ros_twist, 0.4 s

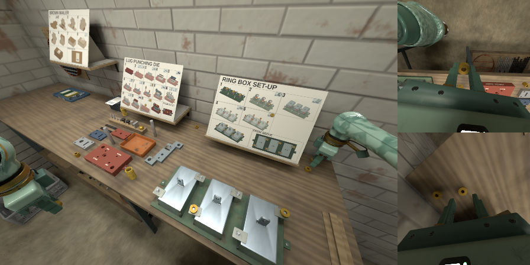R 488 -544 76, 0 1 -100, -66 75 1, 40. L 312 394 168, 0 -1 -100, 64 77 -1, 24. Base. Camera 137 -5 571, 76 -4 -65, -5 -100 0

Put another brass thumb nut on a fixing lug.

right_twist: {linear: {x: 0.001, y: -0.002, z: -0.007}, angular: {x: 0.00, y: 0.00, z: 0.00}}
right_gripper: {position: 0.040}
left_twist: {linear: {x: 0.000, y: 0.000, z: 0.000}, angular: {x: 0.00, y: 0.00, z: 0.00}}
left_gripper: {position: 0.000}
cmd_vel: {linear: {x: 0.000, y: 0.000}, angular: {z: 0.000}}
